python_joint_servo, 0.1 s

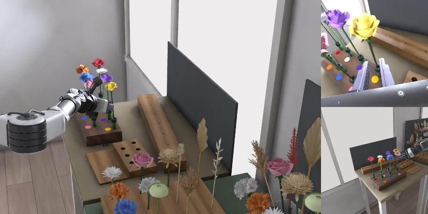R joints 51 97 -100 131 37 -28 60, 703 244 161, 51 72 -47, 82 -57 1, 21. Torso joints 664. Camera 679 -1294 927, 13 88 -45, 99 -14 1
arm.servo_j([0.889, 1.696, -1.743, 2.291, 0.648, -0.497, 1.044])
arm.gripper.move(0.021)
torso.move(0.664)

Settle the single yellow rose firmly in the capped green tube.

arm.servo_j([0.859, 1.690, -1.743, 2.266, 0.649, -0.504, 1.045])
